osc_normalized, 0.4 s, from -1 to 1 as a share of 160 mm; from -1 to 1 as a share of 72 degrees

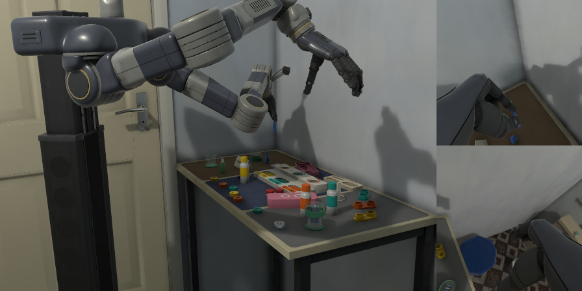R 582 -40 370, 5 7 -100, 95 -30 3, 96, tips 15 -12 123, 21 106 124, 4 106 125, -13 107 122, -28 104 102. L 369 642 184, 32 21 -92, 49 -87 -3, 2, tips 16 -32 125, 17 -54 126, 6 -44 65, -10 -42 58, -22 -41 52. Base. Camera 570 -1123 495, -23 95 -23, 97 23 -4

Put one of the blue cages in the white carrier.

[0.005, 0.005, -0.003, 0.000, 0.000, 0.000, -1.00, 0.000, 0.000, 0.000, 0.000, 0.000, 0.000, 0.000, 0.000, 0.000, 0.000, 0.000, 0.000, 0.000, 0.000, 0.000, 0.005, 0.003, -0.004, -0.002, -0.001, 0.001, 1.00, 0.000, 0.000, 0.000, 0.000, 0.000, 0.000, 0.000, 0.000, 0.000, 0.000, 0.000, 0.000, 0.000, 0.000, 0.000, -0.316, 0.188, -0.031]
